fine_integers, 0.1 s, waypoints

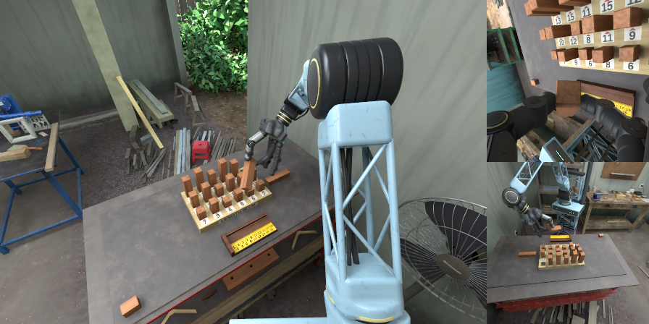R 678 150 275, -36 60 -72, 19 -71 -68, 25, tips 0 -25 175, 30 101 174, 0 23 178, -30 98 175. Base. Camera 25 202 822, 76 -1 -65, -2 -100 0
67783,14983,27533,-23672,-4074,3517,2508,0,-2520,17506,3034,10148,17353,0,2318,17775,-3034,9788,17493,0,0,0

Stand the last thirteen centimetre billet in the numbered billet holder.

78616,15643,28789,-18440,-14732,-1340,1051,0,-51,16435,3034,9712,17556,0,-1582,15875,-3034,9603,17557,55,2,-2
